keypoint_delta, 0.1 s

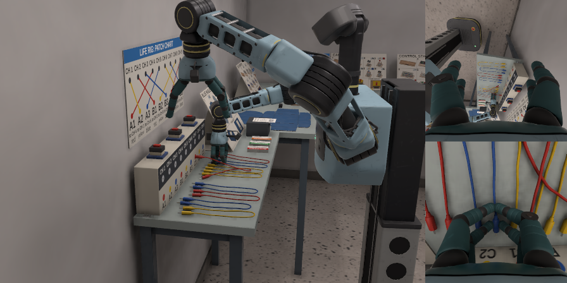R 26 624 1760, 2 100 -1, -23 0 -97, 0, tips 19 -8 129, 19 4 128, -19 11 130, -19 -11 130. L -35 234 1027, 1 98 21, -100 0 5, 112, tips 19 66 131, 19 -66 131, -19 -66 131, -19 66 131. Base. Camera 638, 0 29 96, 100 1 0

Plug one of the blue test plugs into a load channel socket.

R500495501501500499501500499t500515492i500477485m500471483r500529483 L500500500499500501499500501 B500500500
